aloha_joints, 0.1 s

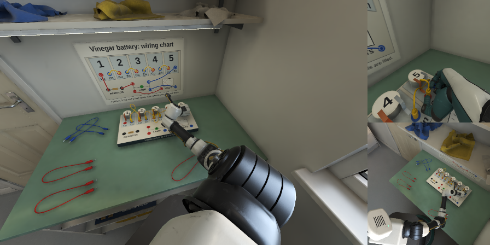R joints 16 29 80 -21 -78 119, 491 -574 906, 52 -24 -82, -34 -94 6, 10, tips 17 29 107, 18 65 108, 7 43 74, -10 40 66, -22 39 60. Torso joints 380. Base. Head -50 45. Camera 52 -68 1483, 44 -54 -72, -77 -64 1
[0.278, 0.510, 1.400, -0.362, -1.360, 2.075, 0.10, 0.017, 0.029, 0.107, 0.018, 0.065, 0.108, 0.007, 0.043, 0.074, -0.010, 0.040, 0.066, -0.022, 0.039, 0.060, 0.380, 0.000, 0.000, 0.000, -0.881, 0.785]

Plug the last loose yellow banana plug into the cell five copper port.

[0.278, 0.510, 1.400, -0.362, -1.360, 2.075, 0.03, 0.017, 0.034, 0.107, 0.018, 0.060, 0.108, 0.006, 0.043, 0.074, -0.010, 0.040, 0.065, -0.022, 0.039, 0.059, 0.380, 0.000, 0.000, 0.000, -0.881, 0.785]
